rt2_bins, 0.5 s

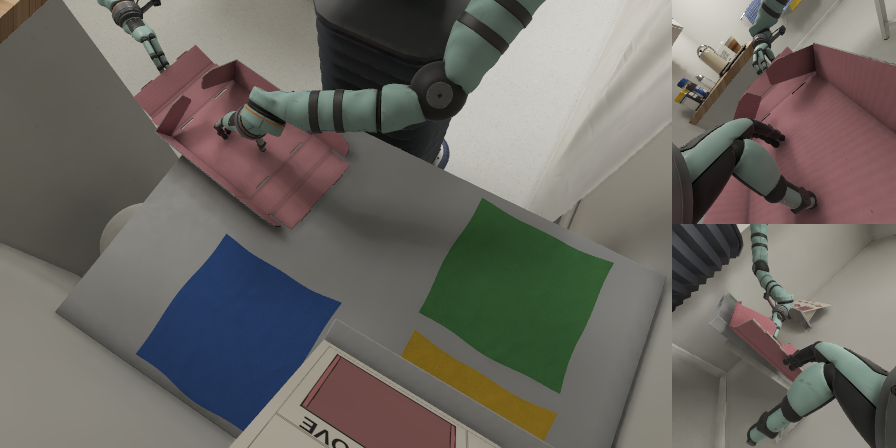R 332 -442 821, 27 52 -81, 37 72 59, 81, tips 13 -11 103, 17 86 105, 3 88 105. L 400 -164 814, 1 -1 -100, -7 100 -1, 76, tips 14 3 104, 18 -86 105, 3 -85 105. Base. Camera 718 282 1598, -30 -21 -93, -51 86 -3

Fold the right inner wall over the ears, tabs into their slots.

0 140 163 165 106 139 170 102 128 149 131 127 113 131 128 119 129 128 128 128 128 128 128 19 128 128 128 128 128 128 128 128 128 128 128 128
